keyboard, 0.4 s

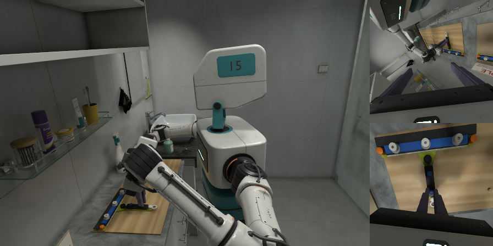R -258 711 910, 0 100 1, 39 -1 92, 15. L -169 342 617, -28 48 83, -32 77 -55, 128. Base. Camera 765, -2 33 94, 100 7 0

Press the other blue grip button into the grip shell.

R> f9 x7
